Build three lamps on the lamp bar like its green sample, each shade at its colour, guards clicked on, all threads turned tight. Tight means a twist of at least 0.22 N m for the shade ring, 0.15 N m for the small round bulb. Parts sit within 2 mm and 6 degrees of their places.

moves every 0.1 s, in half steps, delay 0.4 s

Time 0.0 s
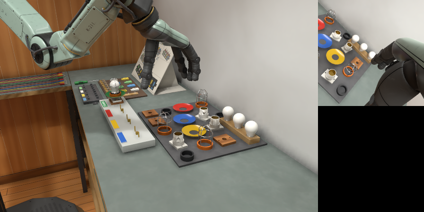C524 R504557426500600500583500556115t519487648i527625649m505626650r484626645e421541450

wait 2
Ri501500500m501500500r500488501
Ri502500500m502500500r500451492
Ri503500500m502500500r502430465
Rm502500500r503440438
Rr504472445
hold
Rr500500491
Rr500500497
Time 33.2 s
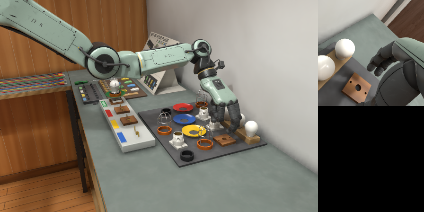C524 R554614461499600500544500410070t520512649i531600650m509601649r487548579e457547453

R498500502500500500500
hold
R500500500
R500502500
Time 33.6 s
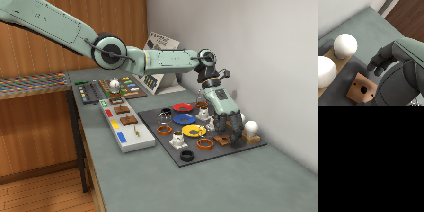C524 R555618460500600500541500409070t520512649i531600650m509601649r487548579e460543454

R500508500498500500500
R502512500
R502516502498500498500
R502520502t500501499i500498500m500499500
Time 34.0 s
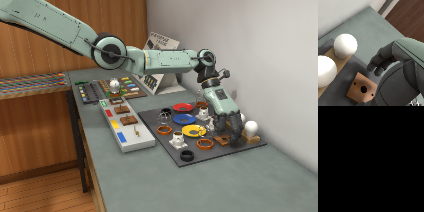C524 R555619460500600500541500409070t520512649i531600650m509601649r487548579e461543454

R500516500t500504499i500494500m500495500
R500508498t500508500i500491500m500492500
R498508498t500511500i500494500m500489500
R498508498t500511500i500495500m500495500
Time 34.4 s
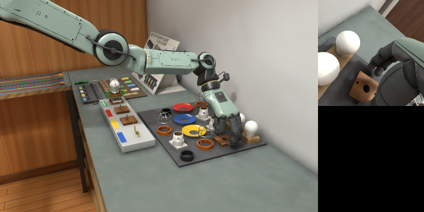C524 R555623460501600498541498409069t520512649i531600650m509601649r487548579e463539456

R500512498t500505500i500496500m500496500
R498514496t500501500i500499500m499500500
Rt502505500i500499500m499497500r500500499
Rt503508500i500499500r500500496
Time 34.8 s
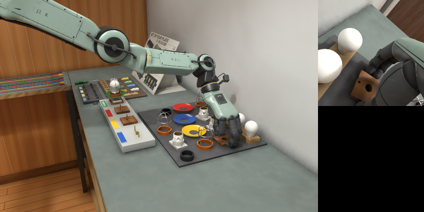C524 R555623461501600499542499409056t519516648i531591650m509591650r487548579e463539456

Ri500498500
Rt502510500i500497500m500496500r500500496
R496510496m500496499r500500497
R496498496498500502500i500497499r500500497
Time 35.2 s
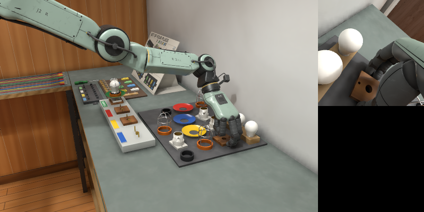C524 R556623461501600500542499409056t518515648i531590650m508590650r487548578e464538456

R498480496500500502500t502511499i500496499m500496499r500501497
R500456498500498500500r500501497
R498440500500494500500
R496438500500490500500t500509499r500501497
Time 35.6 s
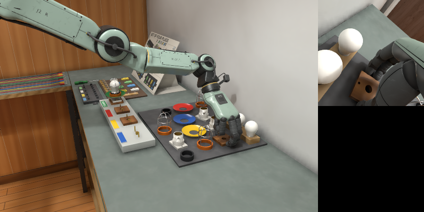C524 R555623460500600500542500409054t520517649i531590650m508590650r487548573e463539455

R490444501500486500500
R484448501500480500500
R482448501500478502500i499496500r500502499
R474454502498476502500
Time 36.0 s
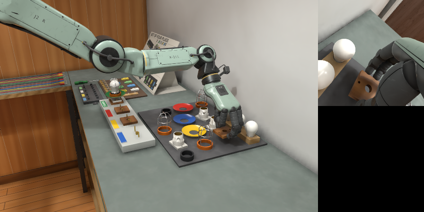C524 R555611460500600500546500411054t520517649i531590650m508590650r487549570e458547453

R460466503498472500500
R448476505500470500500
R442480504500468502500
R430488506500464502500
